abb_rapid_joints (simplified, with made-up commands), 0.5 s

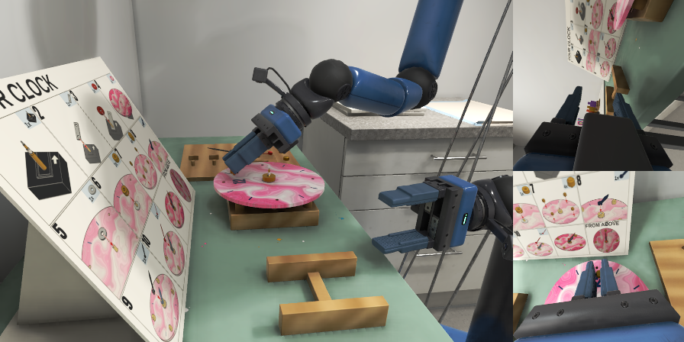R joints -38 10 94 -25 -58 -149, 578 76 941, 77 16 -62, 20 -98 1, 13. L joints -12 -39 104 -128 -36 44, 368 263 920, 96 28 0, 0 0 -100, 60. Torso joints 728. Base. Camera 574 682 1157, -6 -93 -36, -100 6 1
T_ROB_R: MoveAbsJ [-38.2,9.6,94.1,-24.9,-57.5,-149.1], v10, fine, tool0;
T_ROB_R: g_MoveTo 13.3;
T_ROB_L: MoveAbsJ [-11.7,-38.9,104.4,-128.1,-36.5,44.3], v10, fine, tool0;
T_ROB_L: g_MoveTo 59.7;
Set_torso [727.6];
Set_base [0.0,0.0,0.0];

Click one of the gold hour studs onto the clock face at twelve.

T_ROB_R: MoveAbsJ [-37.9,11.2,91.6,-24.8,-56.4,-149.1], v20, fine, tool0;
T_ROB_R: g_MoveTo 0.3;
T_ROB_L: MoveAbsJ [-11.6,-38.8,104.4,-128.2,-36.4,44.4], v10, fine, tool0;
Set_base [0.2,0.1,0.0];
